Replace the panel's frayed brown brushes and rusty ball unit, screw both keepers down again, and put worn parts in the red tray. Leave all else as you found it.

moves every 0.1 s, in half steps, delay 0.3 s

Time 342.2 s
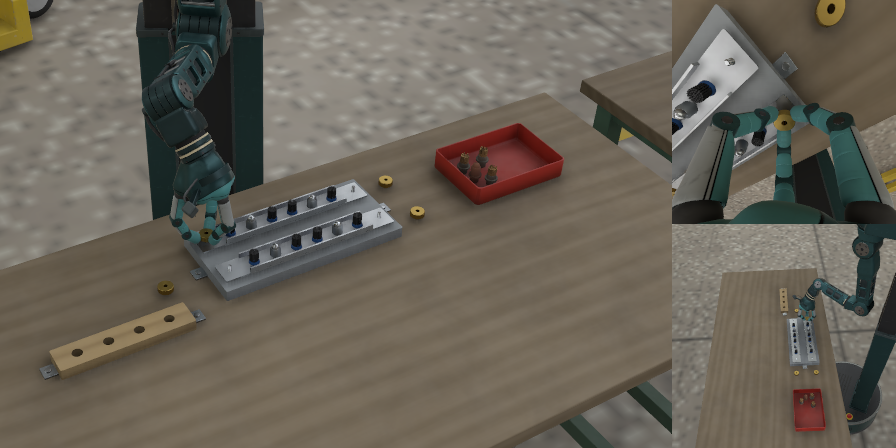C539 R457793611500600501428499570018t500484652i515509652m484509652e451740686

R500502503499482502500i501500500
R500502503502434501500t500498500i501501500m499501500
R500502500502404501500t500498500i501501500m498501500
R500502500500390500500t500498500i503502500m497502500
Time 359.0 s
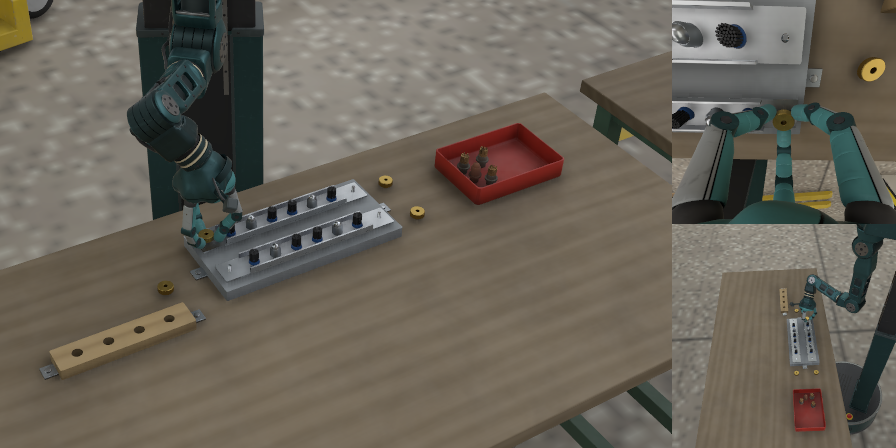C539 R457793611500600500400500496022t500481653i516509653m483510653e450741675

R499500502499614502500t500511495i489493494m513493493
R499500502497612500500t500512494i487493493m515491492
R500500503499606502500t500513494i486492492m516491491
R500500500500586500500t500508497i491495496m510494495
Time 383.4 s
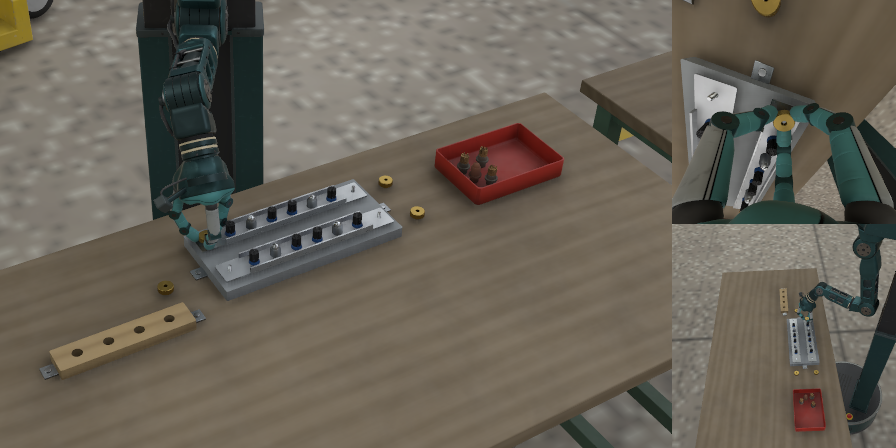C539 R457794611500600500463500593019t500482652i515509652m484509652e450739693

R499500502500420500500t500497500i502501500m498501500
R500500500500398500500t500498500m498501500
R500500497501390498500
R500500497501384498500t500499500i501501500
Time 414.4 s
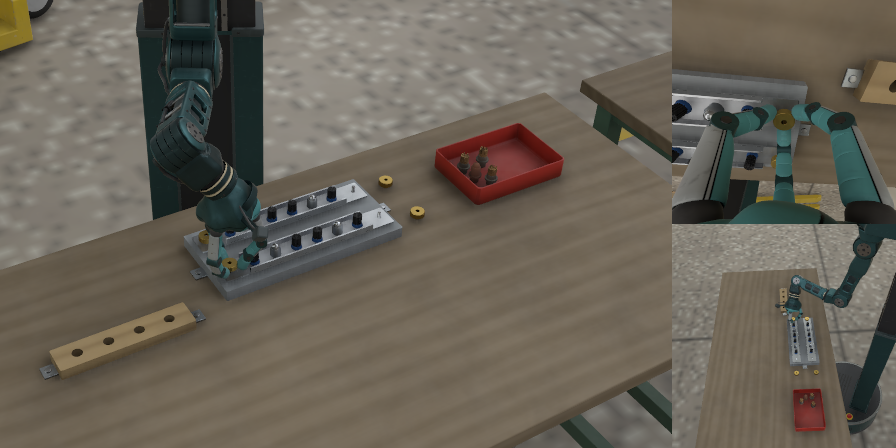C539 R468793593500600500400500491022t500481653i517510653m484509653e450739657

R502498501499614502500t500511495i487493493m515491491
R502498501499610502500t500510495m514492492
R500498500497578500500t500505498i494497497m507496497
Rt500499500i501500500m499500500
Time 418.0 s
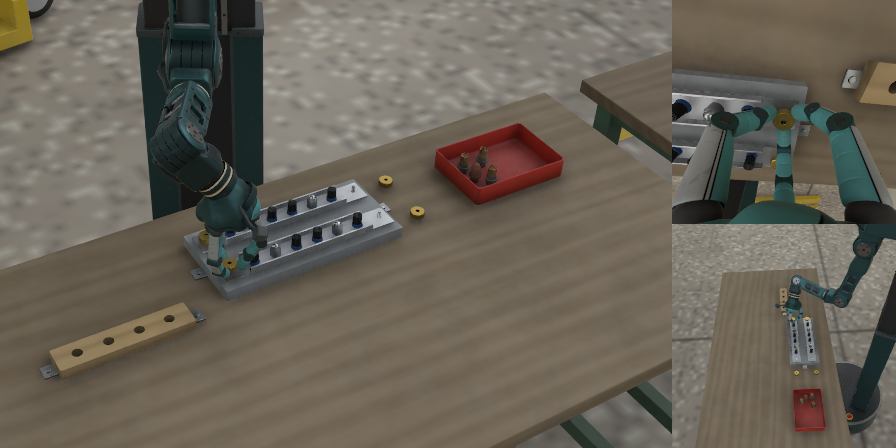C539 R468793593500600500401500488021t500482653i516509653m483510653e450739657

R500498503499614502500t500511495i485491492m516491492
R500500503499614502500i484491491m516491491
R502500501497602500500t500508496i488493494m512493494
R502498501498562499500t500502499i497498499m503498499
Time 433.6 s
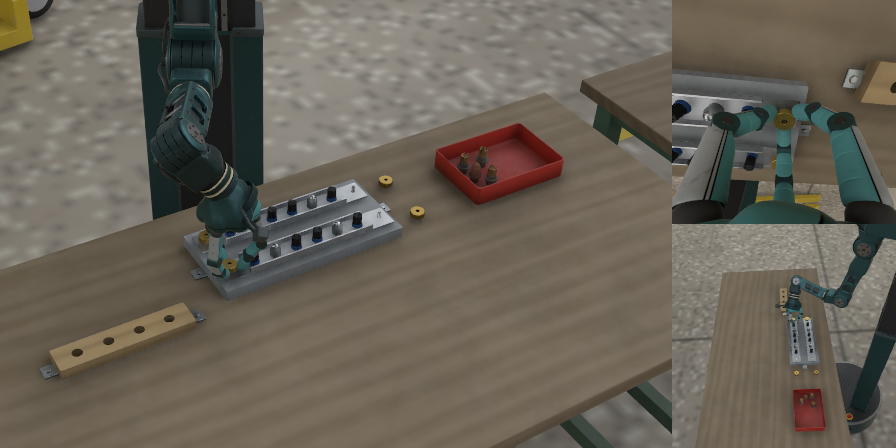C539 R468793593500600500401500490022t500482653i517510653m483510653e450739657

R502500501499612502500t500511495i485491492m516491491
R500498500499608502500i483491491m517491491
R500498500497582500500t500506497i491495496m509495496
R500498500497542500500t500499500i501500500m500500501
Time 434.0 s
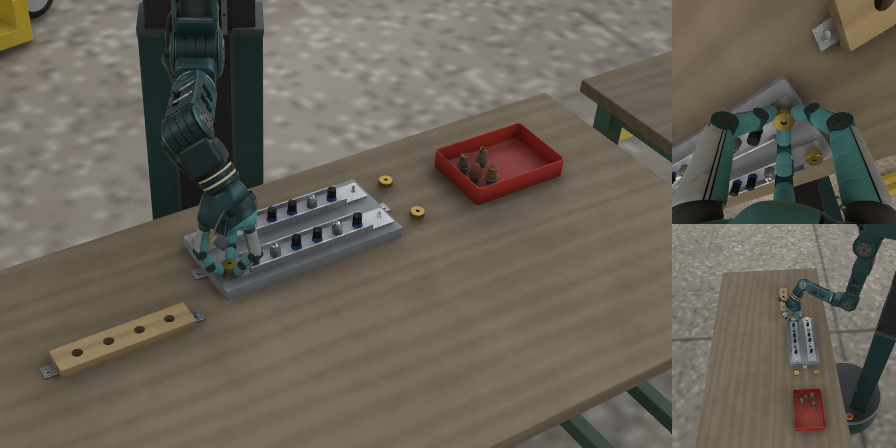C539 R468794593500600501421499561019t500482652i516509652m485509652e450740668

R502500501500488500500m499500500
R500500500500438500500t500498500i501501500m499501500
R500500500500404500500t500498499i501501499m498501499
R500500500500390500500t500498500i502501500m497501500
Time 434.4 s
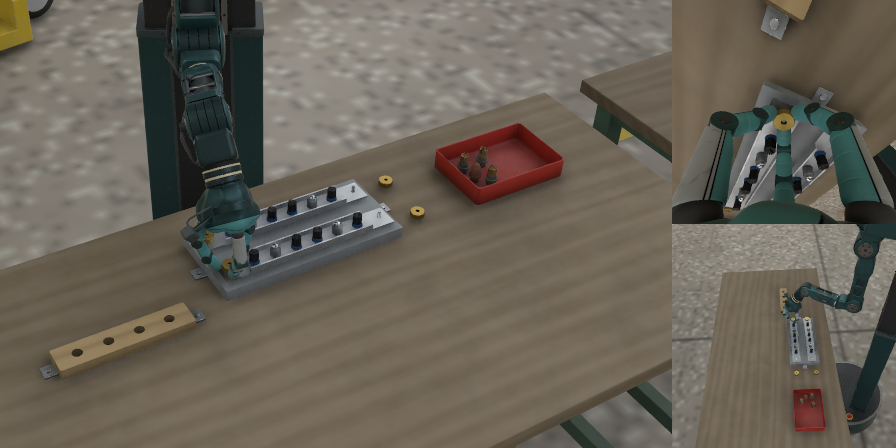C539 R468794593500600500456500590021t500481652i517510653m484509653e450741674

R500500497500386500500t500497500i503502500m497502500
R500500497500384500500t500499500m498501500
R500500497501402498500t500504501i496498500m505497500
R500500500501444498500t500504501m505497500
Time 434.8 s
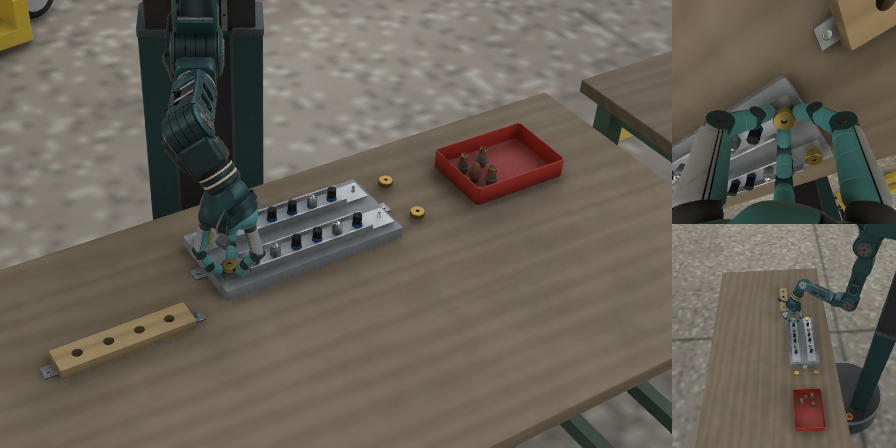C539 R468794593500600501414499551025t500479652i518510652m482510653e450740668

Rt500504501m505497500
R500500500500498500500t500503500m502499499
R500500500500500500500t500505498i494496497m508496496
Rt500510495i487493493m514492492
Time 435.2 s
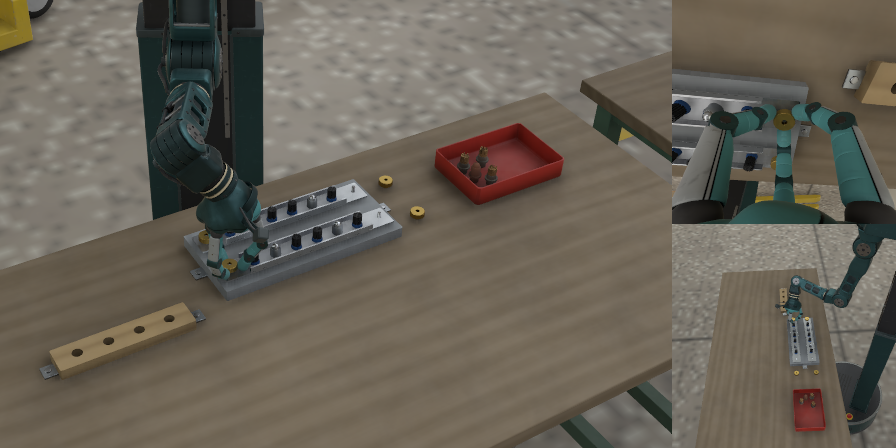C539 R468794593500600500401500487022t500481653i517510653m483510653e450739657

Rt500513493i483490490m518490489
R500500497500518500500t500509495i487493493m513492493
R498500499500560500500t500507496i488493494m512493494
R498498499499598502500t500508496m513493493
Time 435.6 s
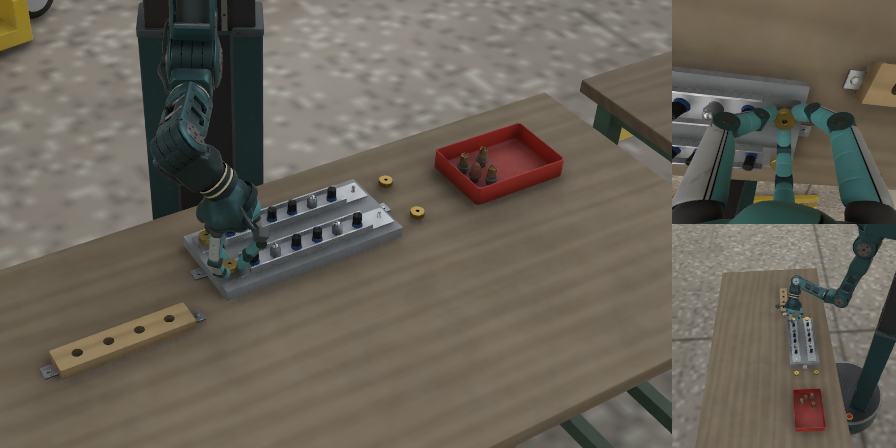C539 R468794593500600500401500486019t500483652i516509652m485509653e450739657

R498498499499614502500m512493494
R500500500500614500500t500510496i487493493m514493493
R498500499500612500500t500511495i485492492m515492492
R498498499497598500500t500507497i490495495m510494495
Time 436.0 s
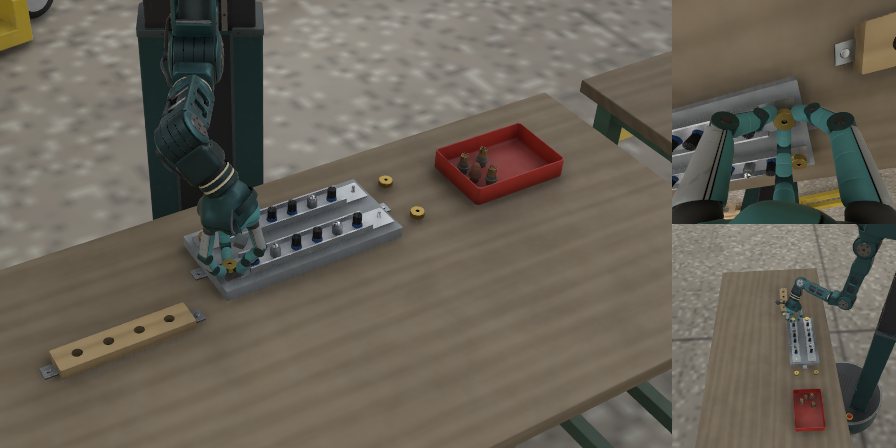C539 R468794593500600501406499534019t500482652i516509652m485509652e450740663

R500498500497558500500t500501499i498499499m502499499
R500498500497508500500t500499500i501500500m499500500
R497500500500454500500t500498500i501501500m499501500
R497500500502414501500t500498500i501501500m499501500
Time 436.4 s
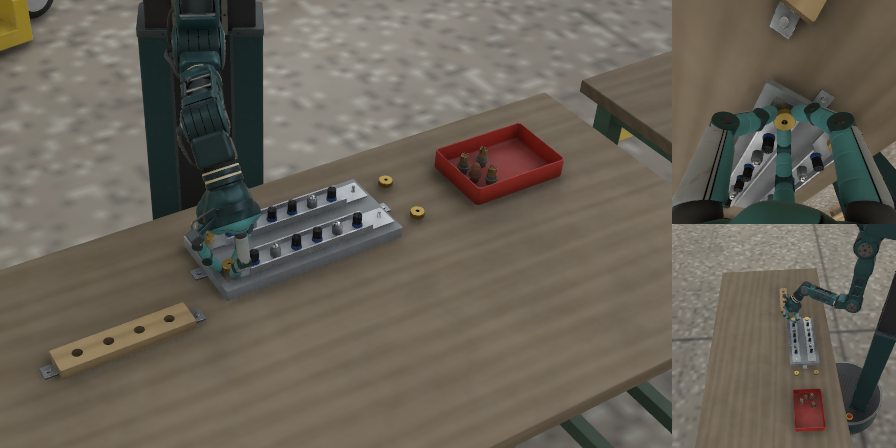C539 R468794593500600500453500588019t500483652i516509652m485509652e450741673

R500500500500394500500t500497500i502501500m498501500
R501500498501386498500t500497500i503501500m497502500
R501500498501384498500
R501500498500392500500t500503500i497499500m503498500
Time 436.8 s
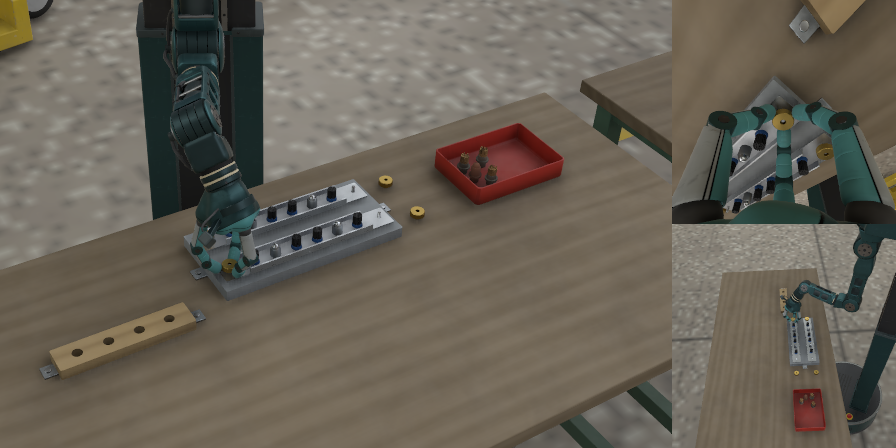C539 R468794593499600500430499572023t500480652i517510652m483510653e450741671

R500500500500432500500t500505500i496498500m505497500
R500500500501474498500
Rt500505500i496497500m501500500
Rt500503499i496498498m505497498
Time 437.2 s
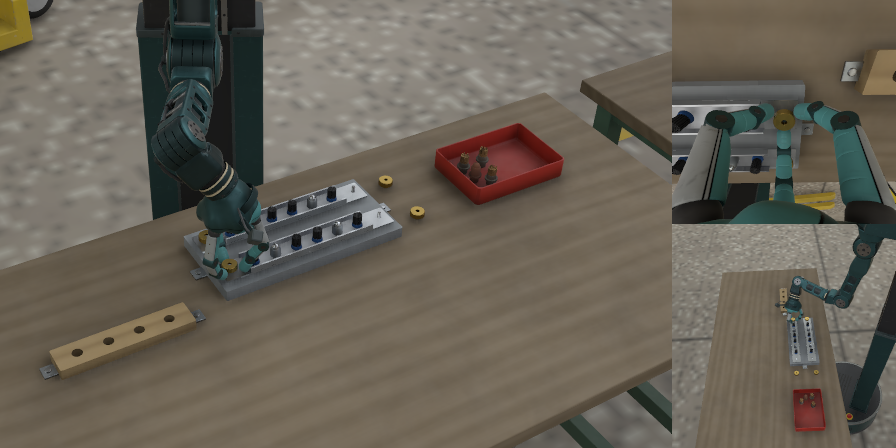C539 R468794593500600500400500492025t500479652i518511652m482510653e450739659

Rt500507496i490494494m511493494
Rt500508495i488493493m513492493
R500500500500508500500t500510495i487492493m515492492
R500500500499548502500t500513494i483490490m518489489
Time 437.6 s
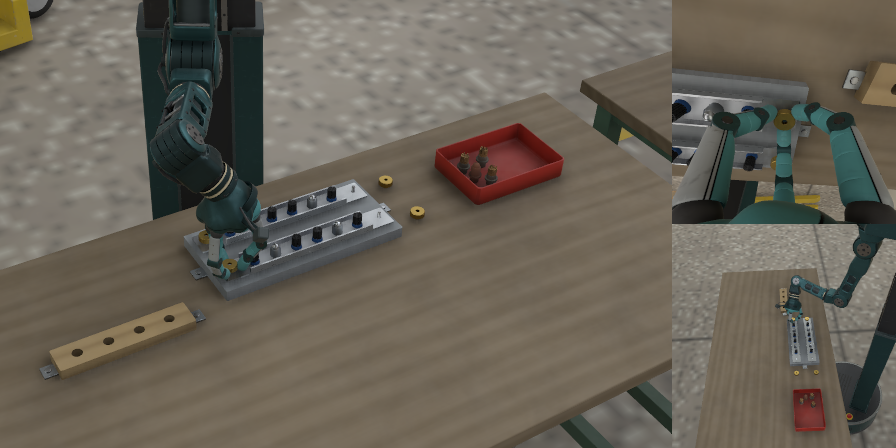C539 R468794593500600500401500487021t500482653i517510653m484509653e450739657

R499500502499590502500i482490490m519489489
R499498502500610500500
R499498502500614500500t500514492i481489488m521488487
R499498502500612500500t500517491i478488486m523487485
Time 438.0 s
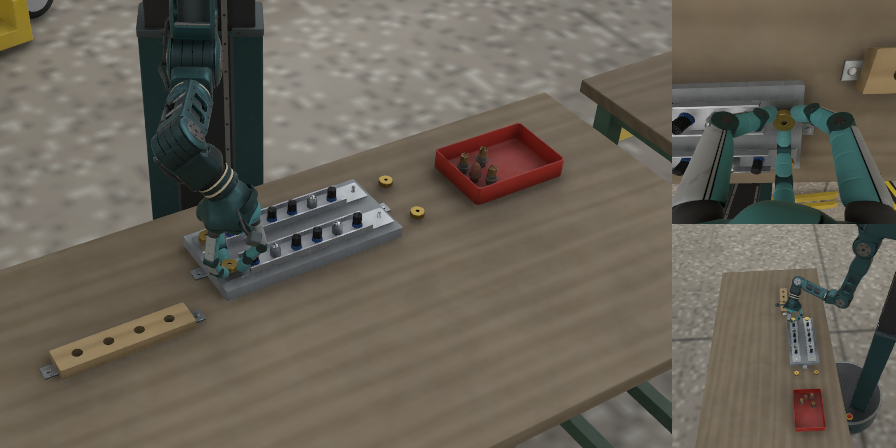C539 R468794593500600500400500510018t500483652i515509652m485509652e450739659

R500498503497604500500t500516492i480488487m522488486
R502498501497570500500t500506497i491495496m510494495
R502498501497530500500t500499500i501500500m499500500
Rt500498500
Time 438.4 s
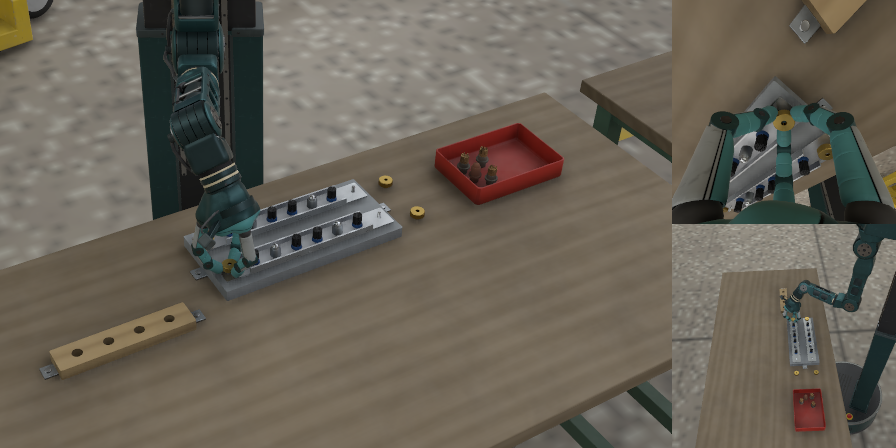C539 R468794593500600501438499578018t500483651i515509651m485509652e450741671

R500498500500500500500t500498500i501501500m498501500
R500500500502468501500t500498500i501501500m498501500
R500500500502426501500t500497500i502501500m497501500
R500500500500398500500t500498500i502501499
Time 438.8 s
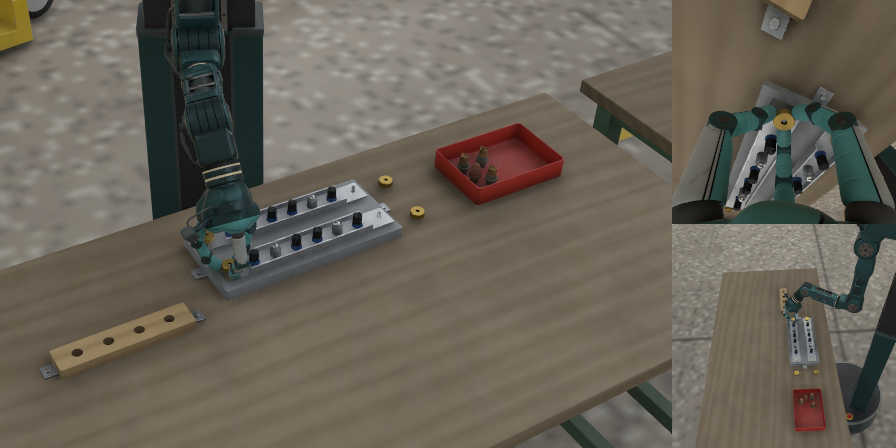C539 R468794593500600500457500590022t500481652i517510652m483510653e450741674

R498500499498388499500m498501500
R498500499498386499500i501501500m498501500
R500500497501386498500t500499501i501501501m501500500
R501500498501414498500t500503501i497499501m504498500
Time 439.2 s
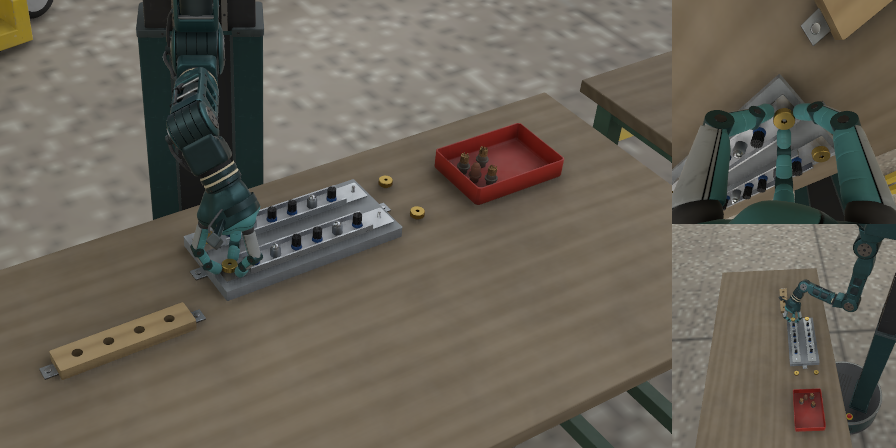C539 R468794593500600500416499555027t500478652i519511652m481511653e450741670

R501500498500456500500
Rt500505500i496498500m504497500
R499500502502500501500t500505500i495497500m501500500
Rt500501499i499499499m502499499
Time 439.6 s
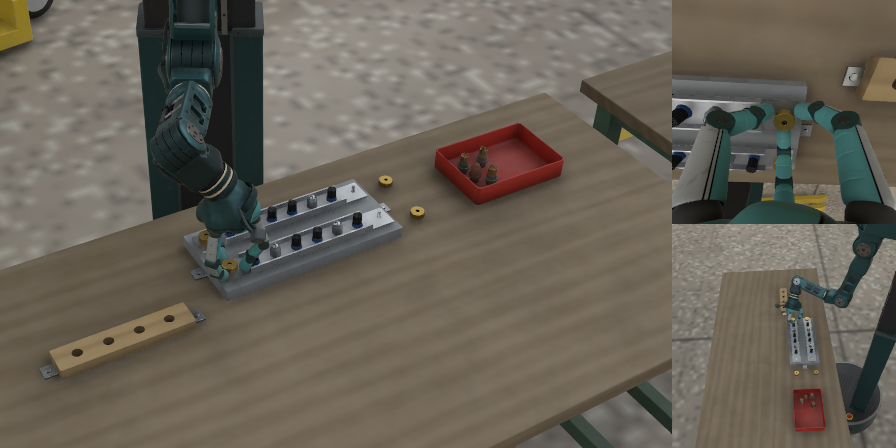C539 R468794593501600500401501489026t500479653i519511653m482510653e450739658

Rt500509496i488493494m512493494
R498500499500528500500t500515492i481489488m520489488
R498500499500574500500
R500500500499606502500
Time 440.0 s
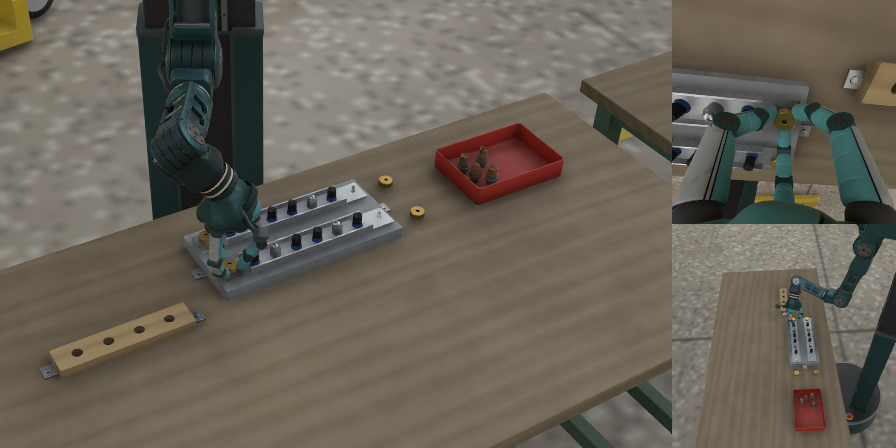C539 R468794593500600500401500487022t500482653i517510653m483510653e450739657

R500498500499616502500t500516492i480489488m520488488
R497498500500614500500t500518490i477487485m522487486
R497498500498610499500t500520489i474485483m524486484
R497498500497588500500
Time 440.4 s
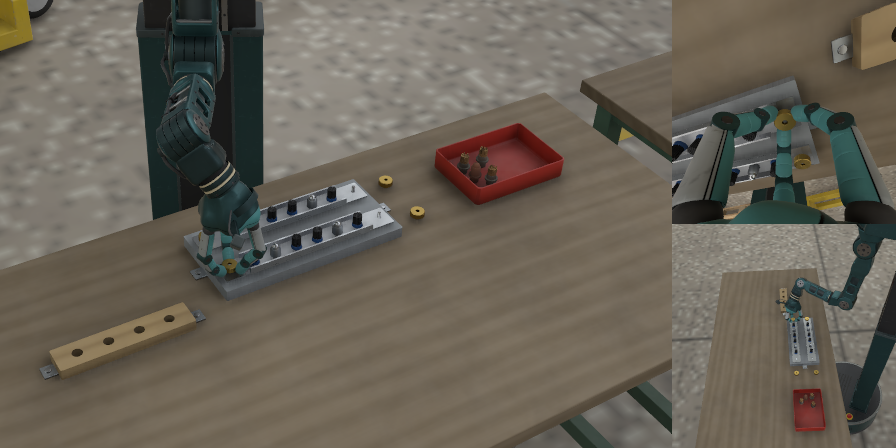C539 R468794593499600501408499540018t500483652i516509652m485508651e450740664

R499498502497548500500t500519489
Ri477486484
hold
hold
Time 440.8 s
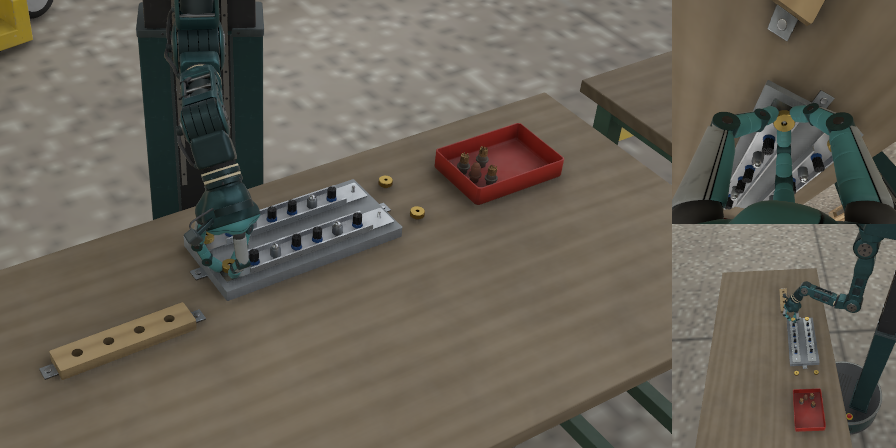C539 R468794593500600500454500589017t500484651i514508651m484509652e450741673

Rt500510495i487492492m515491492
Rt500501500i499499500m502499500
R502498504500500500500t500499500i501500500m499500500
R502496504
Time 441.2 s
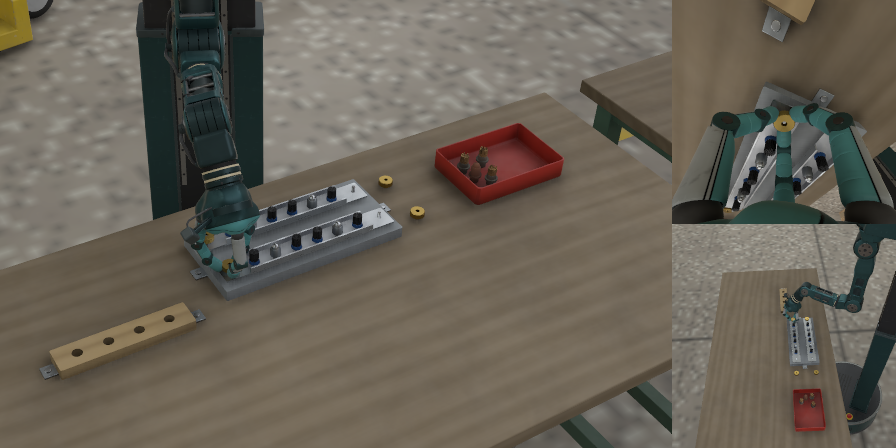C539 R468794593500600500456500590017t500484651i514508651m484509652e450741674

R503484503t500500499i500500499m500500499
R505470504502498501500t500500499i500500499m499501500
R517460511500488500500t500495499i504502499m495503500
R533462519500478500500t500493500i505503500
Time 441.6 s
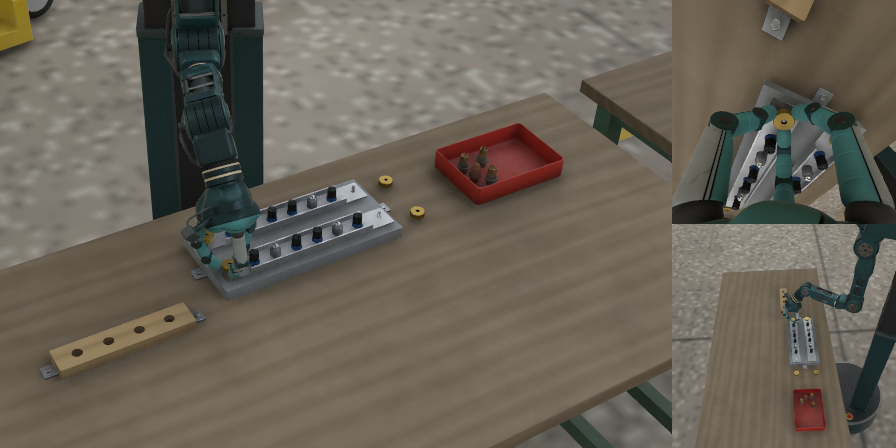C539 R468793593500600500456500590022t500481652i517510652m483510652e450741674

R552474532500468500500t500494501i505503501
R564488539500464500500
R568498540500462500500
R565500537501462498500
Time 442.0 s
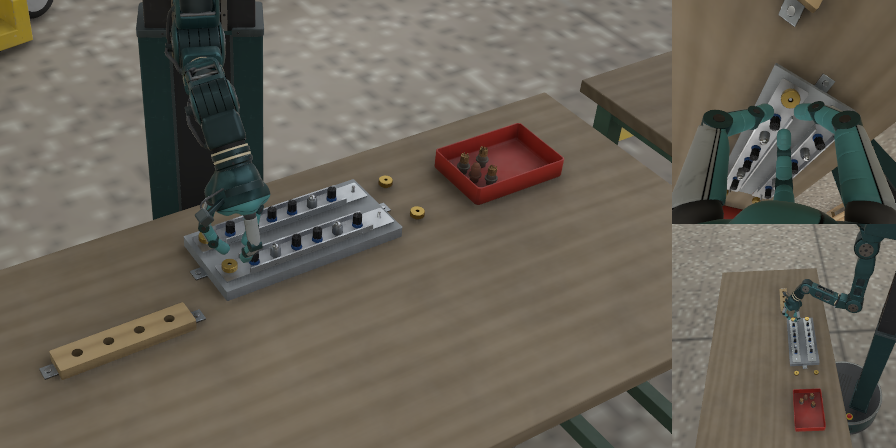C539 R473786596500600500446500584031t500476651i520512652m479512652e450741674

R561500536501462498500
R561500536501462498500
R559500535500462500500
R558500534500462500500
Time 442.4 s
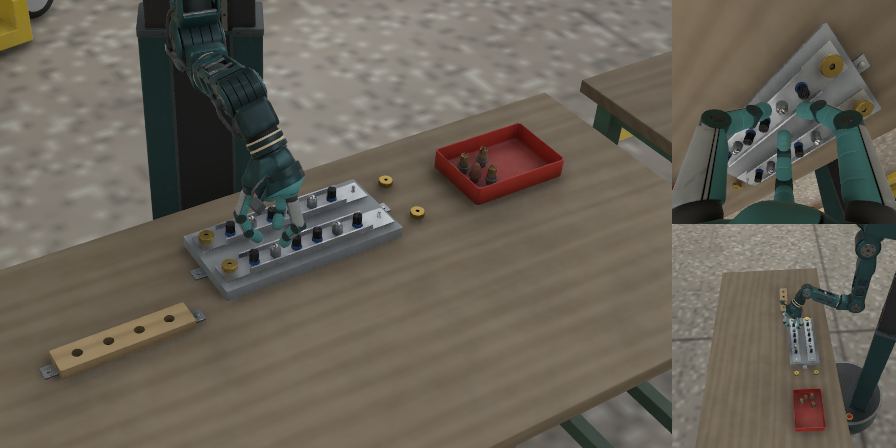C539 R487785604500600500425500566034t500475652i522513652m478513652e449741676

R556500533501464498500
R556500533501464498500
R556500533501462498500
R556500533501462498500
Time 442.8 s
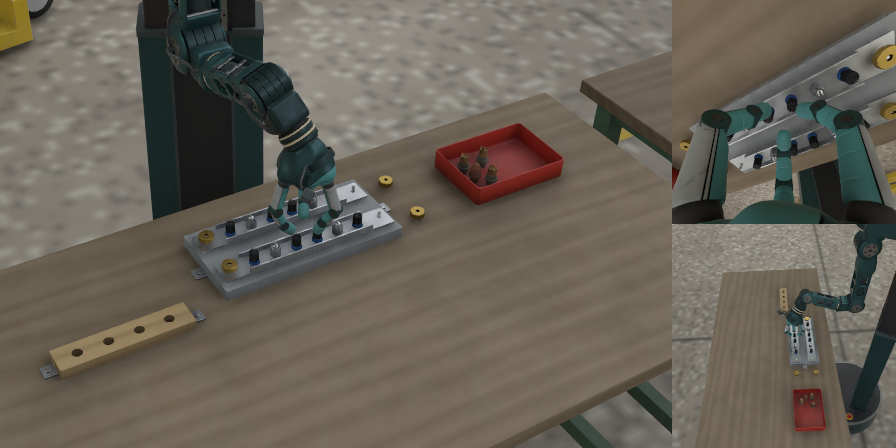C539 R499785612499600500410500543034t500475652i522513652m478513652e450741675

R556500533501462498500
R556498533500462500500
R556500533500462500500
R556500533501462498500
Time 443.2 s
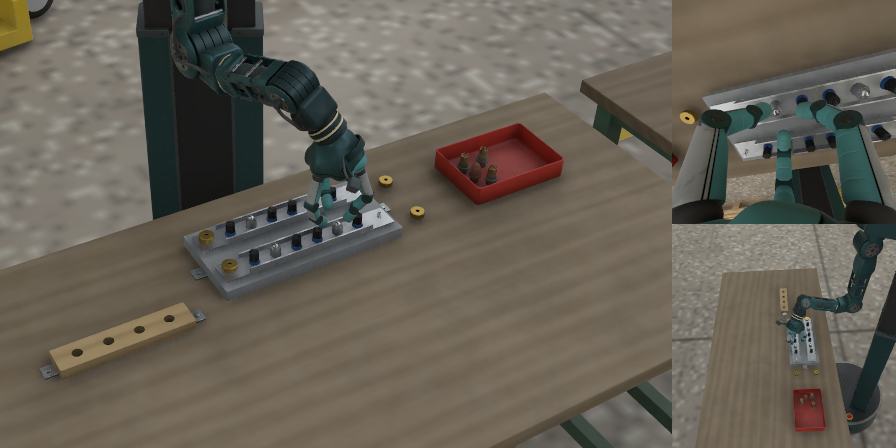C539 R511785618500600500401500517034t500475652i522513652m478513652e452741672

R558500534501462498500
R559498535501462498500
R561498536501464498500
R562500538500464500500
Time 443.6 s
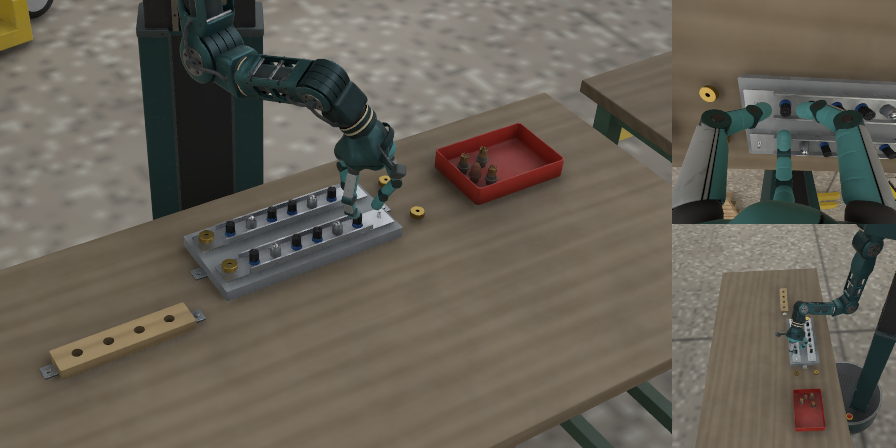C539 R523785625500600500401500489034t500475652i522513652m478513652e457740668

R567502539500462500500
R567504539501462498500
R558518534501468498500
R544530525500474500500
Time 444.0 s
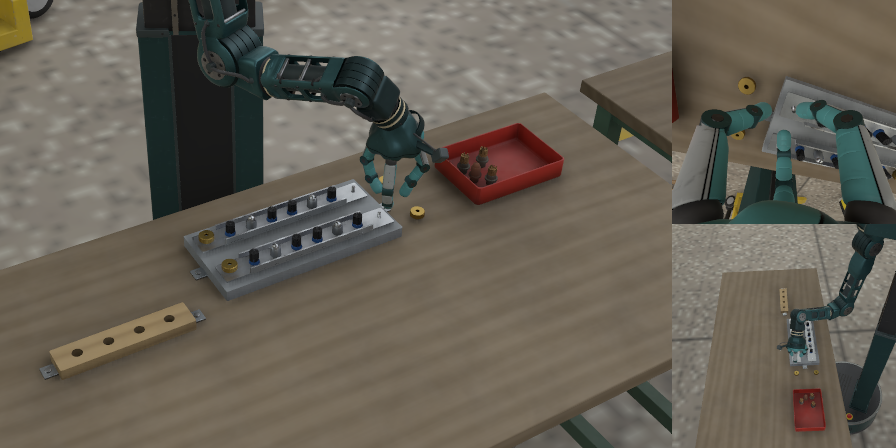C539 R536785633500600500407499463034t500475652i522513652m478513652e465739664

R524536515500482500500
R507532503501492498500
R499518502
R497506500
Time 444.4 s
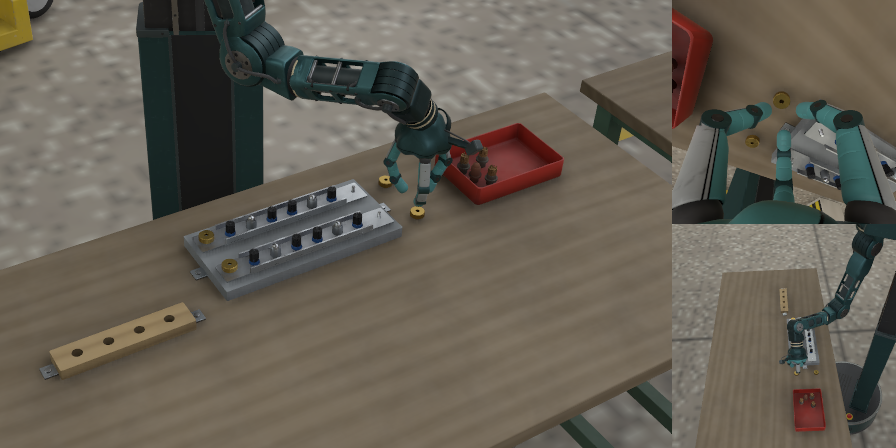C539 R547789640499600500418499443034t500475652i522513652m478513652e474736661

hold
hold
R501508498
R503520497
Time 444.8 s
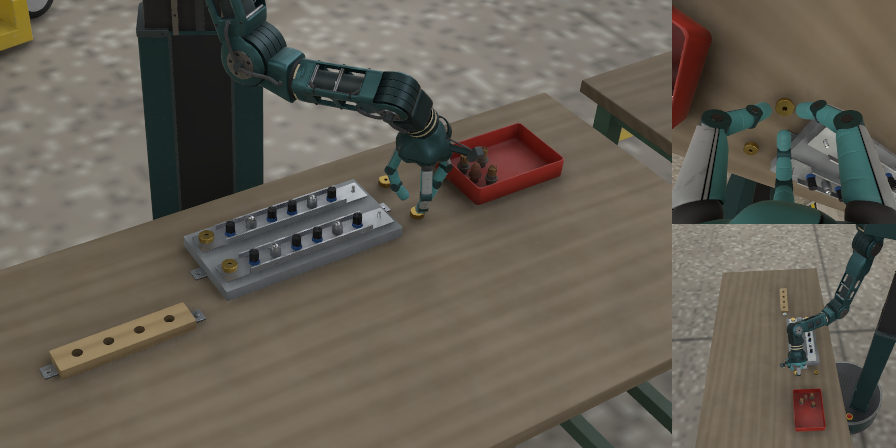C539 R547793640500600500419500442034t500475652i522513652m478513652e475736661

R503526497
R501526498
R500522500
R499516502
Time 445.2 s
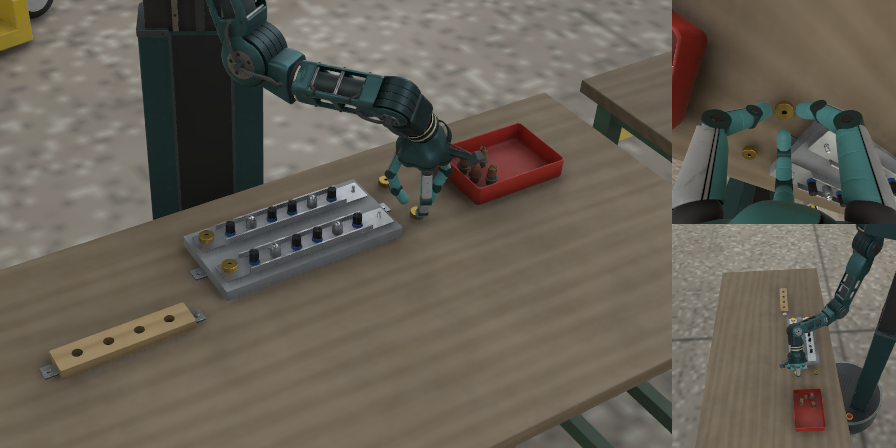C539 R548796640500600500419500442034t500475652i522513652m478513652e475736661

hold
R498502499
hold
R500500500t500505500i495497500m505497500
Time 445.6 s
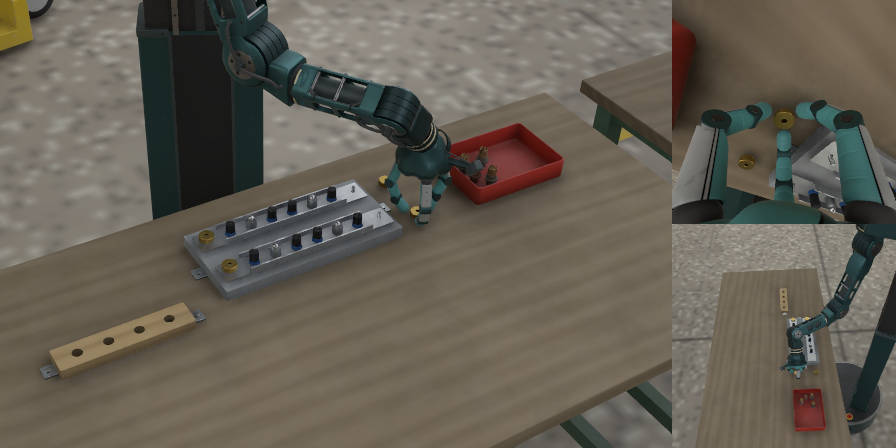C539 R548800640500600500419500442034t500475652i522513652m478513652e475736660

Rt500511500i491495500m509495500
Rt500503499i496498498m504498498
Rt500501500i499499500m501499500
Rt500503498i496498498m504498498
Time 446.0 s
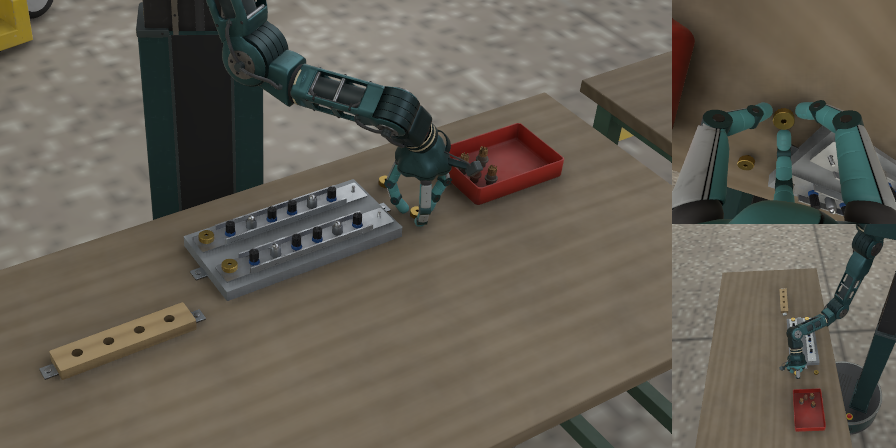C539 R548800640500600500419500442030t500477652i520512653m480512652e475736660

Rt500509497i489494496m511494496
Rt500513495i484491492m516491492
Rt500513494i484490491m516491491
Rt500512495
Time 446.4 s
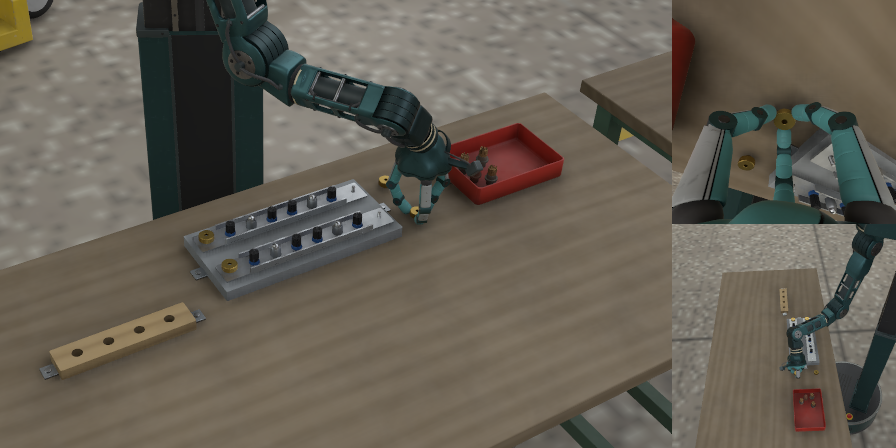C539 R548800640500600500419500442021t500481652i516509652m483510652e475736660

R500500500
Rm515491492
hold
R500500500
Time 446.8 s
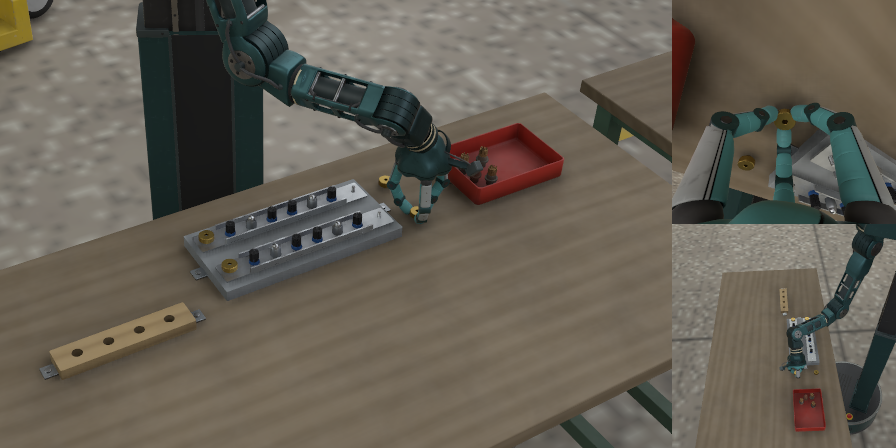C539 R548800640500600500419500442018t500483652i516509652m485509651e475736660

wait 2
R498486499500498500500
R498470499500494500500
R495450496500484500500
R488440493500474500500
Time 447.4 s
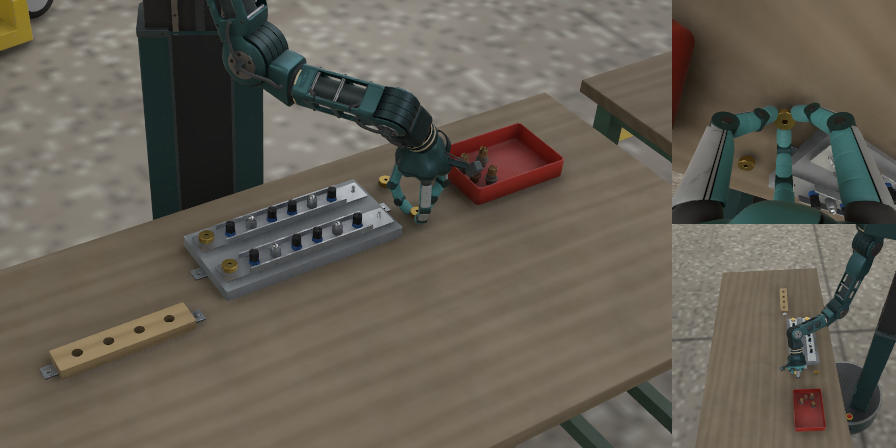C539 R548800640500600500419500442018t500483652i516509652m485509651e475736660

R474446487500470500500
R463462483500468500500
R452480477502466501500
R445492473502466501500
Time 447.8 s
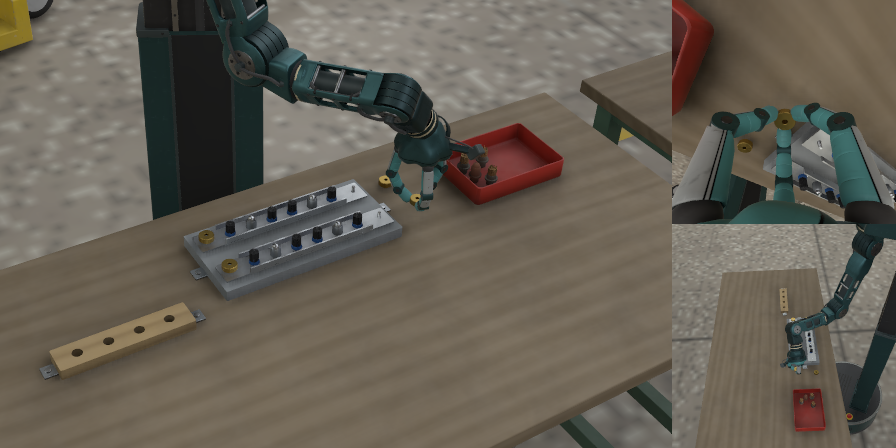C539 R546791639500600500426500433018t500483652i516509652m485509651e476735660

R445504473499470502500
R452510477499476502500
R470518486502484501500
R487520494502492501500
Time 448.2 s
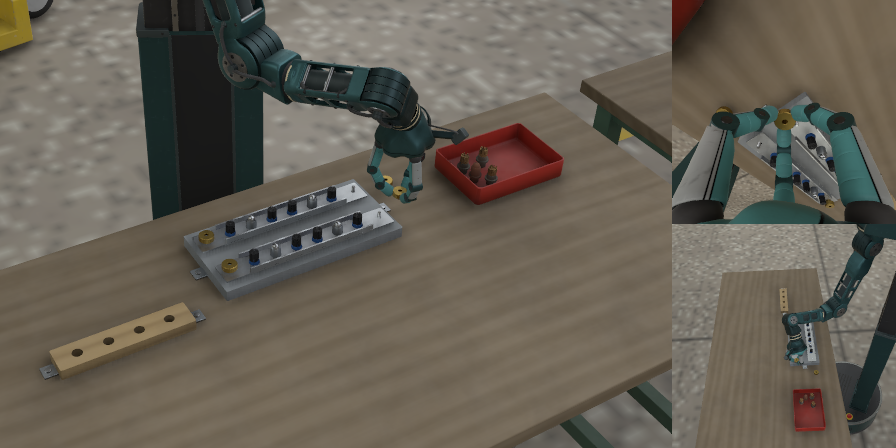C539 R537785634501600500444501417018t500483652i516509652m485509651e473736657

R498514499499496502500
R500506500
R500500500
hold
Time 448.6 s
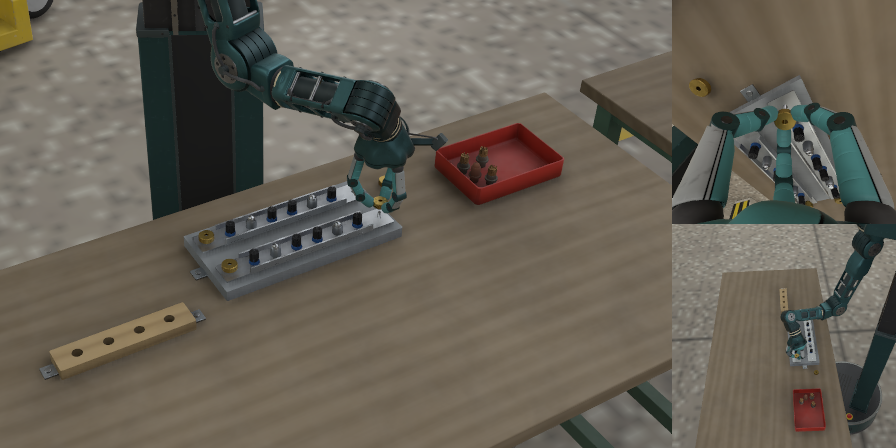C539 R530789631500600501455501411018t500483652i516509652m485509651e471736657

Ri483491491m515493492
Rm515493492
R500502500m516493492
R502506501m516493492
R500510503m516493492
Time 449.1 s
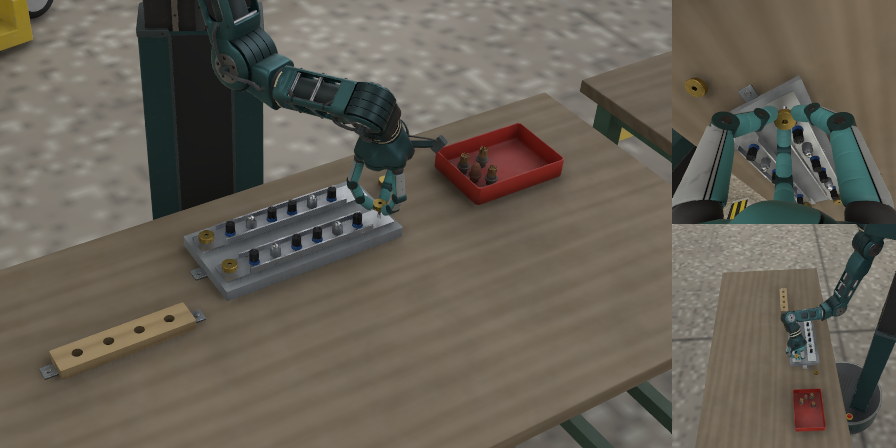C539 R530789631500600500455500410018t500483652i516509652m485509651e471736657

R500510503m516493492
R499512502m516493492
R500512500m516493492
R500508500m516493492
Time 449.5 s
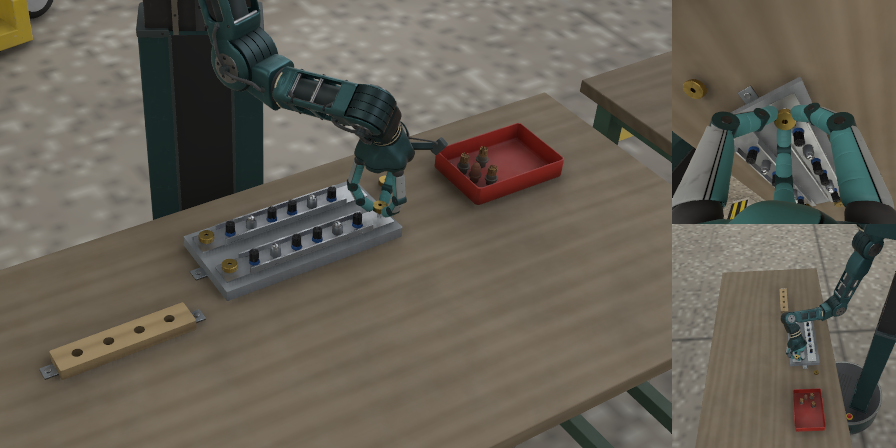C539 R530791631500600500455500411018t500483652i516509652m485509652e471736657

Rm516493492
Rm516493492
Ri483491491m516493492
Ri483491491m516493492
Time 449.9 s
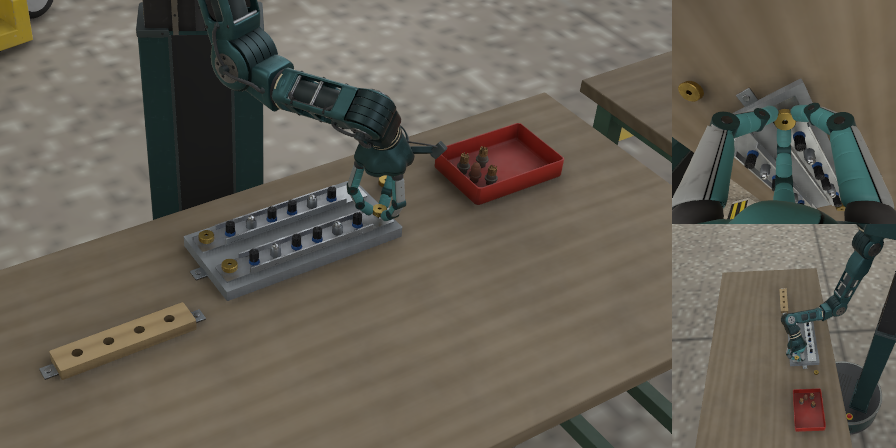C539 R530792631500600500455500411018t500483652i516509652m485509652e471736657

R500502500500524500500i483491491m516493492
R500502500500570500500i483491491m516493492
R497502500500602500500i483491491m516493492
R497502500500614500500i483491491m516493492
R499502502500616500500i484491491m516493492
R499502502500618500500i483491491m516493492
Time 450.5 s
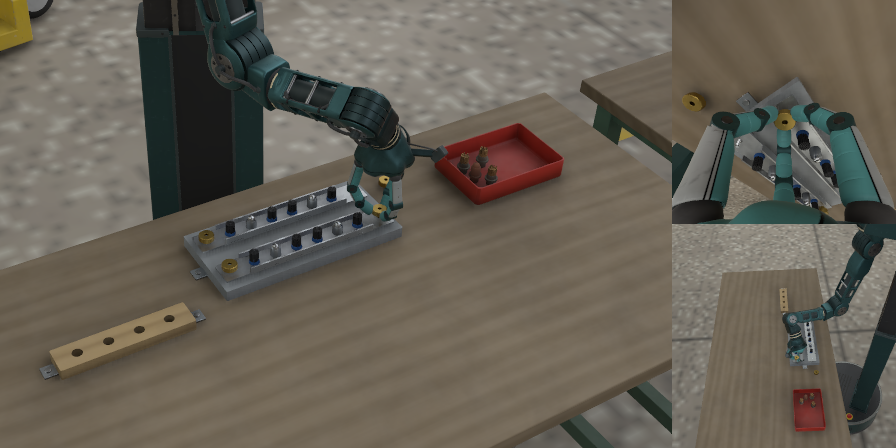C539 R530793631500600500437500422018t500483652i515509652m484509652e468737659

R499502502500592500500t500506497i491495496m508497496
R497502500498548499500t500501500i499500500m500500501
R497502500500492500500t500499500i501500500m499500500
R497502500500434500500t500499500i501501500m499501500
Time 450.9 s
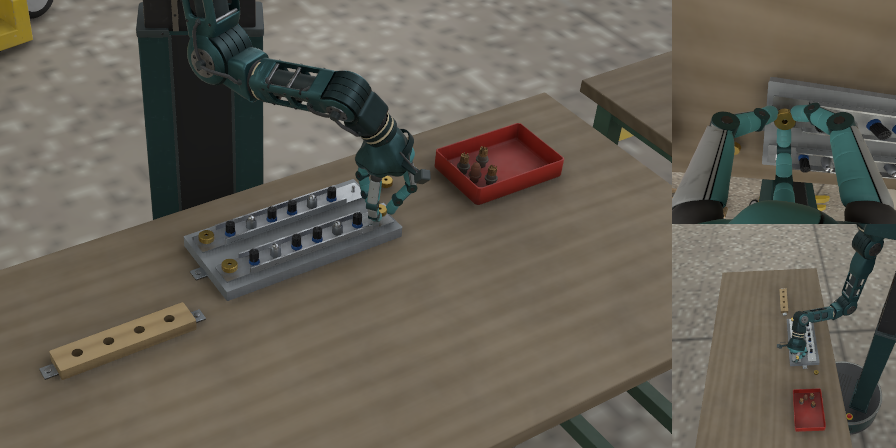C539 R530793631500600500400500493018t500483652i516509652m485509652e459740668

R498504499500398500500t500498499i502501499m498501499
R501500498500386500500t500498499
R501498498500384500500t500498500i503502500m498501500
R501498498500384500500t500498500i502501500
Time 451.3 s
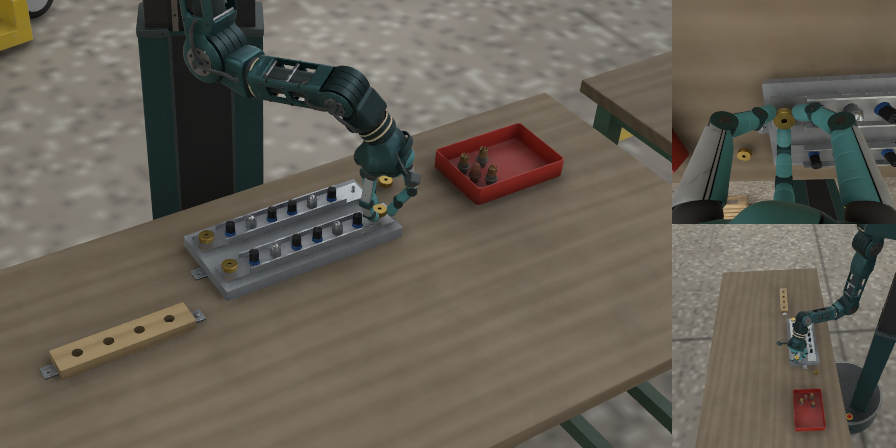C539 R530793631500600500400500493022t500481652i517510652m484510652e459740668

R503498500501410498500t500503501i497498501m503499501
R503498500503456500500i497498501
R500500500502488501500t500504500i496498500
R498500499t500505500i495497500m500500499
